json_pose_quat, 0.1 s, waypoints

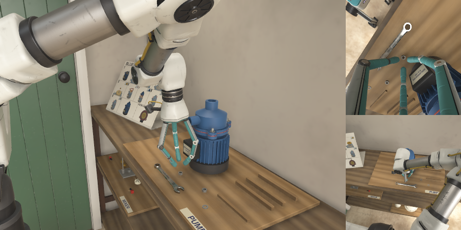R 512 -65 61, 12 1 -99, 97 21 12, 22, tips 0 -18 199, 15 9 199, -15 9 199. Camera 176 -742 460, 40 86 -31, 91 -42 1
{"arm": {"position": [0.512, -0.065, 0.061], "rotation": [0.045, 0.628, 0.776, 0.040], "gripper": 0.022, "thumb": [0.000, -0.018, 0.199], "index": [0.015, 0.009, 0.199], "middle": [-0.015, 0.009, 0.199]}}

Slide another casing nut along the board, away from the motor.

{"arm": {"position": [0.514, -0.064, 0.056], "rotation": [0.044, 0.630, 0.775, 0.040], "gripper": 0.023, "index": [0.016, 0.009, 0.199]}}
